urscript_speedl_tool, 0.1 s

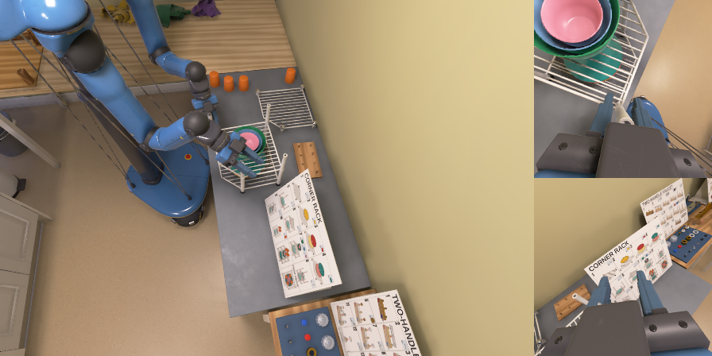R 19 789 422, 79 50 -35, -40 0 -92, 44. L -163 986 723, 23 87 -45, -89 0 -45, 32. Base. Camera 1997, 6 90 44, 100 -7 0

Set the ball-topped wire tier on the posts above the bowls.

speedl(in_tool([0.000, 0.000, 0.000, 0.00, 0.00, 0.00]), a=5) # right
rq_move(136) # right
speedl(in_tool([0.086, -0.003, -0.152, 0.00, 0.00, 0.00]), a=5) # left
rq_move(168) # left
set_base([0.000, 0.000, 0.00])
